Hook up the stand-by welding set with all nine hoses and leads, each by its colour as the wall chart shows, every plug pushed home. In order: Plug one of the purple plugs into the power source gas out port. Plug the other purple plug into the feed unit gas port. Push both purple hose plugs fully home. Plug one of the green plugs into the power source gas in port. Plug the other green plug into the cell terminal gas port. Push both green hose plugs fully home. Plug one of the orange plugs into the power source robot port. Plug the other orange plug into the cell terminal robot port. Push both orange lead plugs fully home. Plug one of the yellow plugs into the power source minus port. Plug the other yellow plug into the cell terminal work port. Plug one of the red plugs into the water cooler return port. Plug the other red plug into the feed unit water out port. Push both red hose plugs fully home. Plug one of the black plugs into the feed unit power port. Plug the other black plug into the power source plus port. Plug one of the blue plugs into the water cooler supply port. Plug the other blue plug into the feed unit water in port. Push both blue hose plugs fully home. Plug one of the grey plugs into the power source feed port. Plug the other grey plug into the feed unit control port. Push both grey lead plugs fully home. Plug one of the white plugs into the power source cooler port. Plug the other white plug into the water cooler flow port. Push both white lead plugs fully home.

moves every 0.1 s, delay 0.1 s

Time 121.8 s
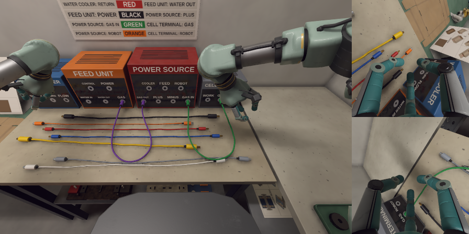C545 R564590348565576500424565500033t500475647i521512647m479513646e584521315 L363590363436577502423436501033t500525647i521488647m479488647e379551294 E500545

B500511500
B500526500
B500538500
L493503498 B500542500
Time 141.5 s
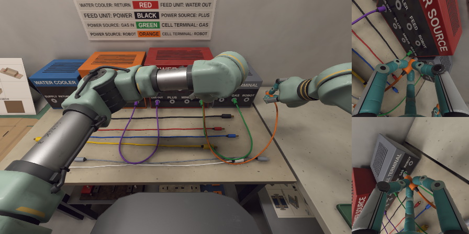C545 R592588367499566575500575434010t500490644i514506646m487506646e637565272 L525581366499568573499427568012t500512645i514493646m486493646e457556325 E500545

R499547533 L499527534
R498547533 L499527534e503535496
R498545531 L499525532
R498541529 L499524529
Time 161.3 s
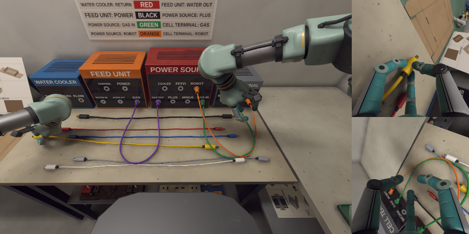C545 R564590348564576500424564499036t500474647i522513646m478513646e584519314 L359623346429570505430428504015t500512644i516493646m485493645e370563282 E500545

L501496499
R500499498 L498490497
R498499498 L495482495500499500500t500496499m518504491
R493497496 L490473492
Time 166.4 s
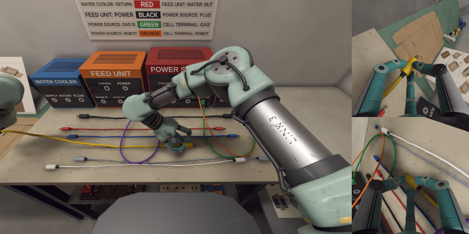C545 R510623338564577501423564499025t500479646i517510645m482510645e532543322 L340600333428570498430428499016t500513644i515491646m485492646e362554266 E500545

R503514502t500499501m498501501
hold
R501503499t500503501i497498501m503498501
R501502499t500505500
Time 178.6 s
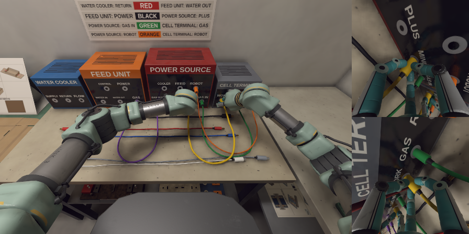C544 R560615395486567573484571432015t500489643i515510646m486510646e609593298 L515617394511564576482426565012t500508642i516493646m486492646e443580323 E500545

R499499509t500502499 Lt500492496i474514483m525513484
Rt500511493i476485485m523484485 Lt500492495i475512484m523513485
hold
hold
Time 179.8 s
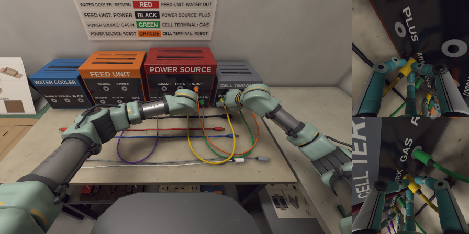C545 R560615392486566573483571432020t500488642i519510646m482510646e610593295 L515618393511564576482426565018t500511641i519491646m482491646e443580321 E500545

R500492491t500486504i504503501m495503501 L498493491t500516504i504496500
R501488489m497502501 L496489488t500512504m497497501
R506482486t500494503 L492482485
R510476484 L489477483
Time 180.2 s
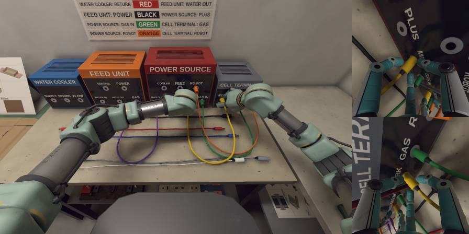C545 R560613390486566573483572432035t500474646i522513647m478513647e612592294 L514615390511564576482426565035t500525646i523488646m478487646e441580321 E500545

R512472484 L486473484
R512471486 L487473485
R508478490 L490479489
L494487494
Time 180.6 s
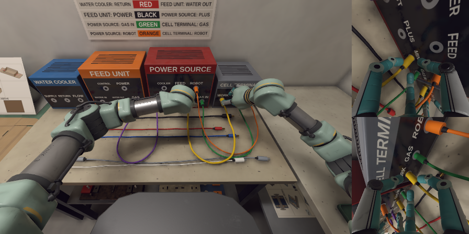C545 R564605386486566574483572432036t500474647i523513647m478513647e616588292 L510608386511564576482426565035t500526646i523488646m478487647e436577322 E500545

L497494497
hold
hold
R499495497t500503500i497498500m503498500 L499488494t500497500i497501500m503502500
R499491495t500506498i493496498m506496498 L499478489t500498500i496501499m504503499
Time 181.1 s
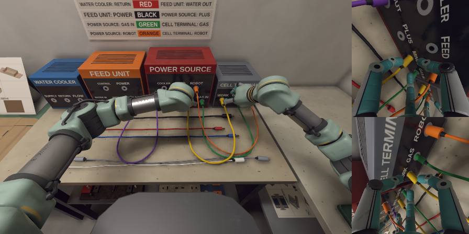C545 R565604385486567573483571432035t500474647i523513647m478513647e617587292 L510606385511564576482426565035t500526646i523488646m478487647e436576322 E500545

R499485493500502499500t500503500i497499500m502499500 L496467484500498500500t500492497i488506495m512507494
R498481490499504499500t500506498i492496497m507496497 L493462482500496500500t500498500i497502499m504502499
R497475487499508499500t500499501i501501501m499501501 L487459480499492500500t500492497i490506496m510506495
R497471484498512499500 L482457479498489500500t500501501i502499502m498499502
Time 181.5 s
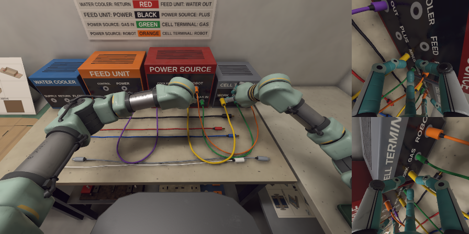C545 R565601384487567573483571432025t500479646i518510646m482510646e618585292 L509599382510564576481426564019t500520645i515491644m486492643e435572323 E500545

R496466481497516499500 L476460479497484500500t500503502i505497503m494497503
R496464478496520499500 L470464480496481501500
R496465477496522499500 L467469481496478501500
R496467476496524499500 L465474482495477501500
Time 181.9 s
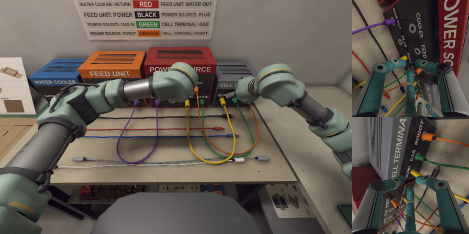C545 R564591378500569572472569434028t500478647i519511647m481511647e615577299 L502586375498566575470428563027t500522647i519489646m482490646e434559324 E500545

R496472476496525499500 L466480483495476501500
R496477476496525499500 L467484483495475501500
R496484476496525498500 L468489484495475501500
R496490477496525498500 L469493483495475501500
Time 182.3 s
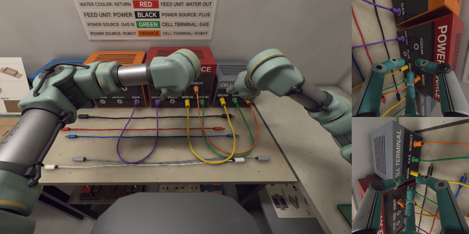C545 R564584372516572568458567439028t500478647i519511647m481511647e613568304 L492581371482569570458430558029t500523647i520489647m481489647e434548324 E500545

R496494477496526498500e484442515 L470496483495475501500e503470496
R497496477496526499500e483436512 L470497483495475501500e503463493
R498497476496526499500e480434509 L470498484495475501500e504466493
R499497476495526499500 L470497484495475500500
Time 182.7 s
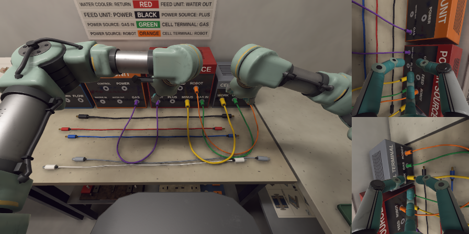C545 R563582364536574556443566451028t500478647i519511647m481511647e607545309 L482580365462572558443433547029t500523647i520489647m481489647e435532322 E500545

R499498475495526499500 L470498484495475500500
R499498476495526499500 L470498484495475500500
R498499477495526499500 L470499484495475501500
R498499478496526499500 L470500485495475501500
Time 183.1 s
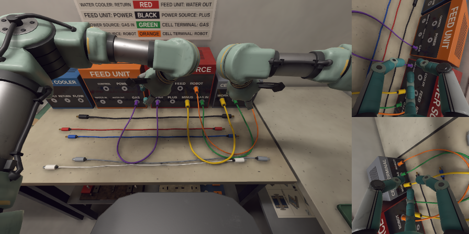C545 R564582357549576543433564462028t500478647i519511647m481511647e602533310 L474580361450575544434434536029t500523647i520489647m481489647e435524320 E500545

R498502480496526498500e468465504 L470504487495476501500
R498505483496525498500 L470507489495476500500
R498509488496525498500 L470513492495476500500
R497512492496524499500 L470517494495477500500
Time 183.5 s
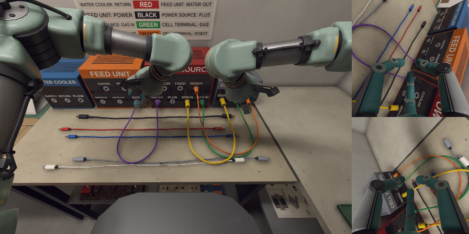C545 R564583351559577525426564479028t500478647i519511647m481511647e592521311 L464581356440576526427435521029t500523647i520489647m481489647e435518318 E500545

R497514495496521499500 L473519497496479501500
R497514498497518500500 L477518498497483501500e495515505
R498511499498513500500 L483515499498487501500
R499508499498510500500 L488511499498491500500
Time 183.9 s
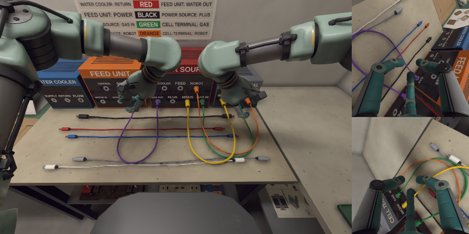C545 R564587348564576507424565494028t500478647i519511647m481511647e585519313 L456587355436577508424436507029t500523647i520489647m481489647e434520318 E500545

L492506499499494500500
R500502498
hold
hold
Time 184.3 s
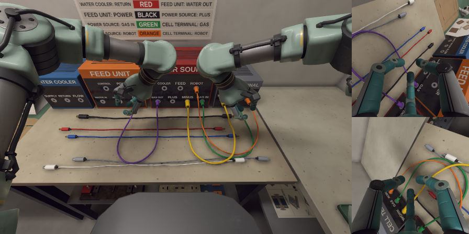C545 R563589348565576500424565499028t500478647i519511647m481511647e582520314 L453590354436577502424436502029t500523647i520489647m481489647e433522318 E500545

hold
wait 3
R500499499 L501499499
hold
hold
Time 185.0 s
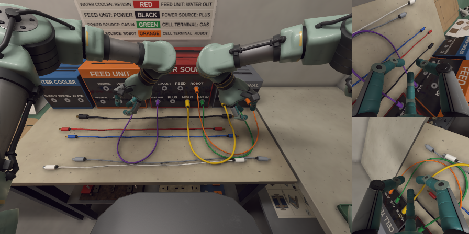C545 R563590348565576500424565499028t500478647i519511647m481511647e582520315 L453590355436577502424436501029t500523647i520489647m481489647e434522319 E500545

hold
hold
B500501500
B500506500
B500517500
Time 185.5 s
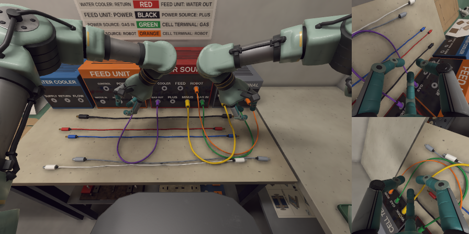C545 R563590348564576500424564499028t500478647i519511647m481511647e582520315 L453590355436576502424436501029t500523647i520489647m481489647e433522319 E500545

B500529500
B500541500
B500551500
B500560500
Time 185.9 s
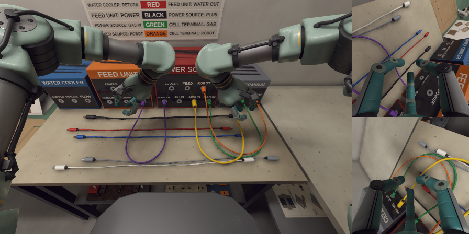C545 R562590348564577500423564499028t500478647i519511647m481511647e583520315 L452590355435576502424435501029t500523647i520489647m481489647e434522319 E500545

B500566499
B500569499
B500570499
B500568500
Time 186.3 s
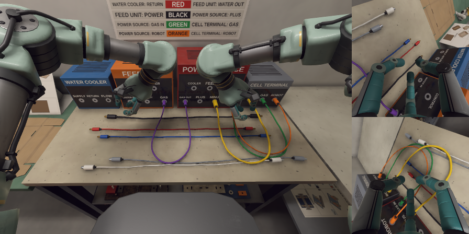C545 R563590348565576500424565499028t500478647i519511647m481511647e586520315 L453590355436577502423436501029t500523647i520489647m481489647e437522319 E500545

B500565500
B500559500
B500551499
B500540499
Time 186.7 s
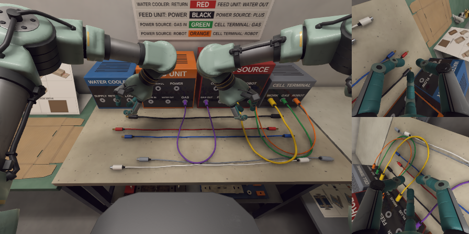C545 R564590348565576500424565499028t500478647i519511647m481511647e586520315 L453590355436577502423436501029t500523647i520489647m481489647e437522319 E500545

B500528500
B500516500
hold
hold
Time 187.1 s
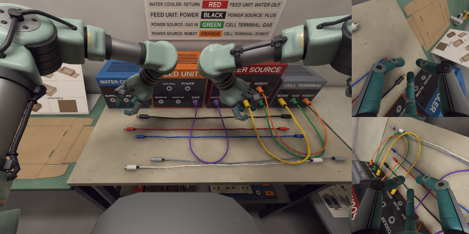C545 R564590348565576500424565499028t500478647i519511647m481511647e585520315 L454590355436577502423436501029t500523647i520489647m481489647e436522319 E500545

hold
hold
hold
L497508498
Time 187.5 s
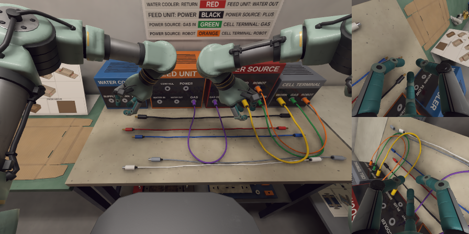C545 R563590348564576500424564499028t500478647i519511647m481511647e582520315 L453590355436576502424436501029t500523647i520489647m481489647e433522319 E500545

L498517498
L499529497
L500537497
L500544497
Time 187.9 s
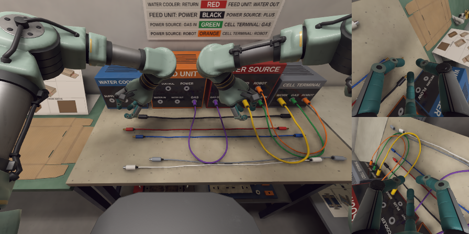C545 R563590348565576500424565499028t500478647i519511647m481511647e582520315 L453597354436576502424436501029t500523647i520489647m481489647e433527320 E500545

L499547497
L499545498e498541508
L499539498
L499529498
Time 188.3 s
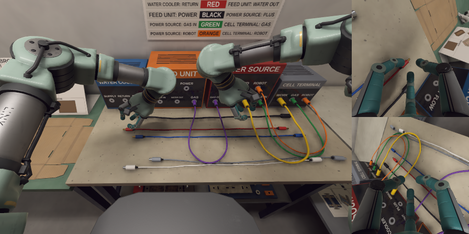C545 R563590348565576500424565499028t500478647i519511647m481511647e582520315 L453609354435576502424435501029t500523647i520489647m481489647e433535322 E500545

L499520498
hold
L500505499
L500501499
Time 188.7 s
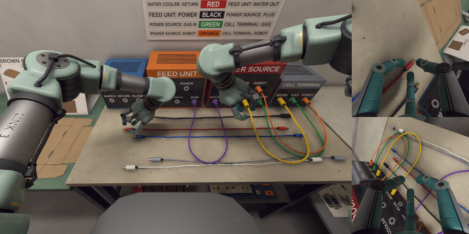C545 R563590348565576500424565499028t500478647i519511647m481511647e582520315 L453616354436576502424436501029t500523647i520489647m481489647e433542323 E500545

hold
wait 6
L497503503t500498499i498501499m503501499
L494508508499499500500t500494498i493504497m507504497
L490516514t500498499i498501499m502501499
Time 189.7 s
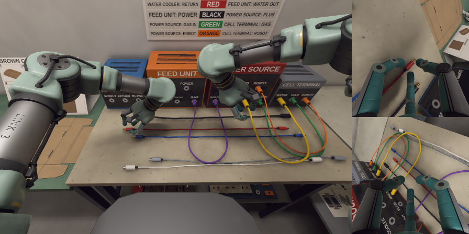C545 R563590348565576500424565499028t500478647i519511647m481511647e582520315 L452617355436577501423436501024t500521646i518490646m483490646e433544324 E500545

L488521517499498500500t500497499i495503498m504502498
L489524515t500501501i501499501m498499501
L492523511t500499500i499501500m501501500
L495519506t500496498i496503498m505503498
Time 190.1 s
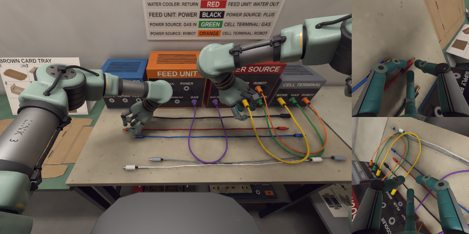C545 R563590348565576500424565499028t500478647i519511647m481511647e583520315 L449623359436577499423436501020t500519646i515491645m485491645e433549324 E500545

L498514502t500501500i502499501m498499501
L499508500t500499500i499501500m501500500
Lt500498500i497501499m502501499
Lt500496499i494502498m505502498
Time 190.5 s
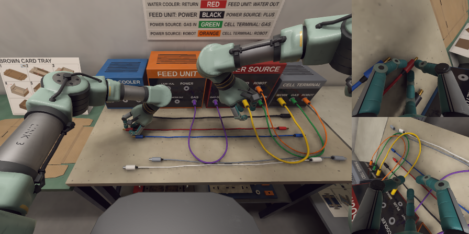C545 R563590348565576500424565499028t500478647i519511647m481511647e582520315 L448628361436576499424436501018t500518645i515492645m485492645e433554324 E500545

R500499499 L499501499t500495498i493503497m506503497
Lt500496498i493503497m507503497
Lt500496499i492503497m508503497
hold
Lt500497499
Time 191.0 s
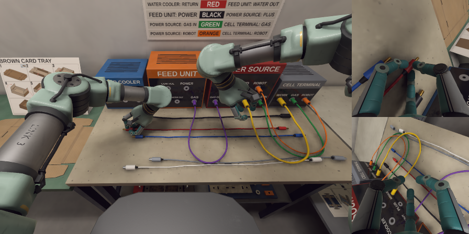C545 R563590348565576500424565499028t500478647i519511647m481511647e582520315 L448628361436576500424436501012t500513644i513494645m487494644e433555324 E500545

hold
L499499499
L500496499500500501500
L501493499500500503500
L502490499500500505500i492502496
L503488499501500506500i491502496m509502496
L503487498501500507500t500499500
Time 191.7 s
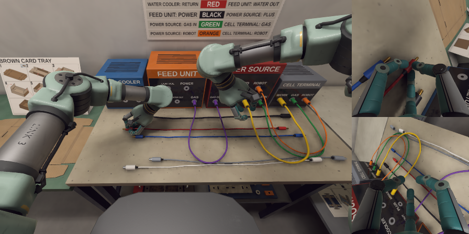C545 R564590348565576500424565499028t500478647i519511647m481511647e583520315 L449627361433574499426433501011t500512644i513495645m487494645e436553324 E500545

L503487498500500506500
L502489498500500505500
L501492499
Li491501496
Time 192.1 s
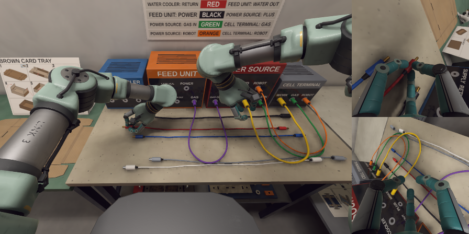C545 R563590348565576500424565499028t500478647i519511647m481511647e582520315 L449624361429570500430429501011t500512644i513495645m487494645e438551325 E500545

L500498499m509501496
hold
hold
L494492498
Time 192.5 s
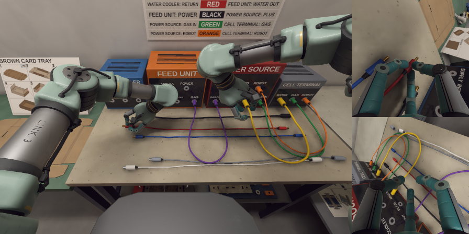C545 R563590348565576500424565499028t500478647i519511647m481511647e583520315 L450623361428570500430428500011t500512644i513494645m487494645e439550325 E500545

L487485496
R500498500 L478476495500499500500m510501496
R500498500 L470470494
R500498501 L463466493e464478492
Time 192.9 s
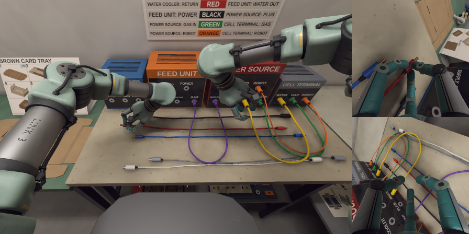C545 R563590348565576500424565499028t500478647i519511647m481511647e582520314 L446619360428570500430428500011t500512644i513494645m487494645e434546324 E500545

L456464492500499500500i490501496
R501499501 L451465491
R501499501500499500500 L448467490500498500500
R502499502 L445471489
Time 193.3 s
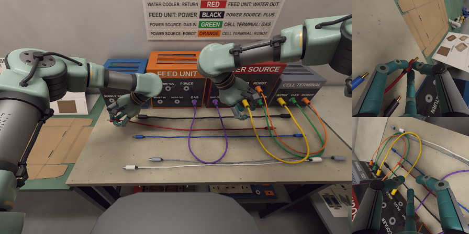C545 R564590349565576500424565499028t500478647i519511647m481511647e583520315 L435610358428570499430428500011t500512644i513494645m487494645e424540321 E500545

R502499503 L444475489500498500500t500501500
R503498505500499500500 L443481489
R504498507 L445485489i490501495e454501478
R505498507501498500500 L451490490500499500500
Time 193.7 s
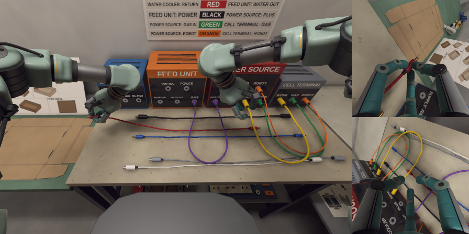C545 R565590350565576501424565498028t500478647i519511647m481511647e583521315 L416602355428570498430428499011t500512644i513494645m487494645e406533313 E500545

R505499507 L459494491500499500500
R505499507 L469496494
R504499505500499500500 L479497495m510502495
R503499503
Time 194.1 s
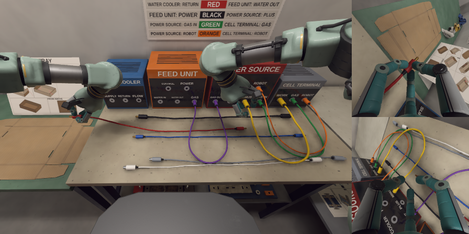C545 R566590353565576502424565498028t500478647i519511647m481511647e584522315 L404600353429570497430429498011t500512644i513494645m487494645e398535309 E500545

R502499501 L495498498
hold
hold
hold
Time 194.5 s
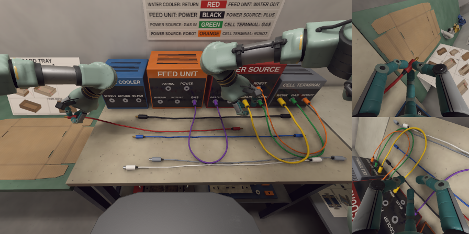C545 R566590354565576502424565497028t500478647i519511647m481511647e584523315 L401600352429570497430428498011t500512644i513494645m487494645e396535307 E500545

hold
Li489501495
R502499498
hold
Lm511502495
Lt500501501
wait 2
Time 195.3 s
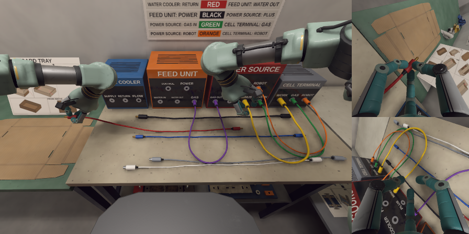C545 R567590354565576502424565497028t500478647i519511647m481511647e585523315 L401600352429570497430428498012t500513644i513494645m487494645e396535307 E500545

R500507500
R499516500500499500500
R498528501
R497537501500498500500
R497544501
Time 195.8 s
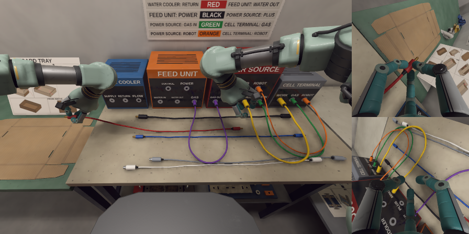C545 R567594354565576502424565497028t500478647i519511647m481511647e585525316 L401600352429570497430428498012t500513644i513494645m487494645e396535307 E500545

R497548501501498500500e499544511
R497545501
R498540501
R499529500501499501500
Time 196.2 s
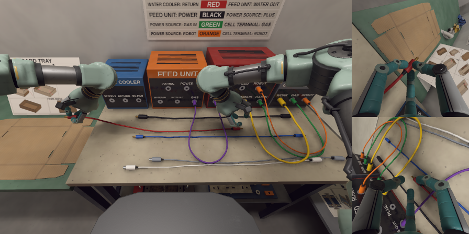C545 R565608355565576504424565495028t500478647i519511647m481511647e584536319 L401600352429570497430428498012t500513644i513494645m487494645e396535307 E500545

R499520499 L501498498
R500511499
hold
hold
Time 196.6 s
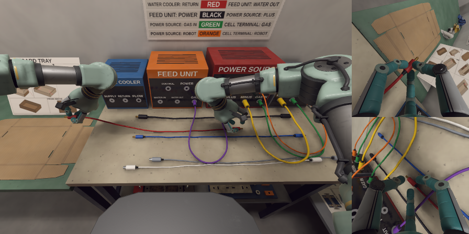C545 R565616355564576505424564495028t500478647i519511647m481511647e584544320 L401600352429570497430428498012t500513644i513494645m487494645e396535307 E500545

R500499499500500500500
hold
hold
R504503503t500501500i499499500 L501499499
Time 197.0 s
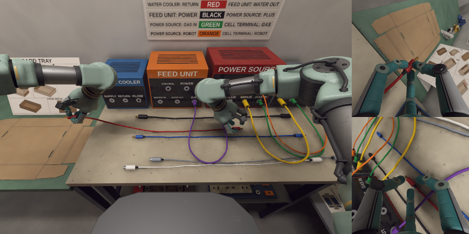C545 R565616355564576505424564495028t500478647i519511647m481511647e584544320 L401600352429570497430428498012t500513644i513494645m487494645e396535307 E500545

R507509508t500504498i495497498m505497498
R511516514t500503500i498499500m502498500 Lm511501495
R513521517500501500500t500503499i496498499m504497499
R512524515t500505498i494496497m506496497
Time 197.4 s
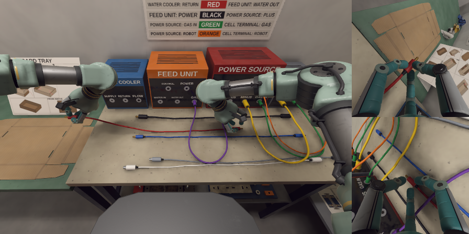C545 R567619358564577504424564495022t500481646i516510646m484509646e584546321 L401600352429570497430428498012t500513644i513494645m487494645e396535307 E500545

R509523511t500499501i501500501m499500501
R505519506500500500500t500498501
R502514502i504502502
R501508500
